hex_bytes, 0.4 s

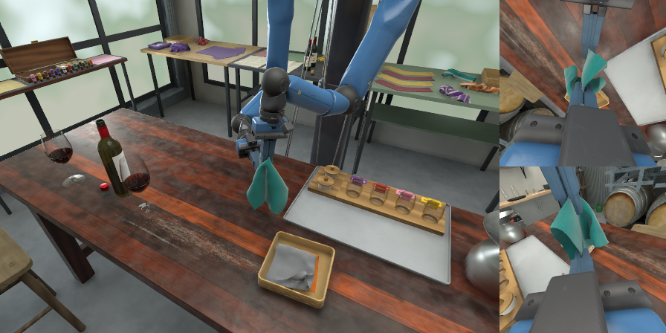R 25 544 741, 29 24 -93, -95 -1 -30, 2. L 43 470 689, -9 99 -11, 97 11 23, 6. Base. Camera 724, -1 59 81, 100 1 0

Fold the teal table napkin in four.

83A94E6E7800800800F458E868E79B800800800EBD800800800
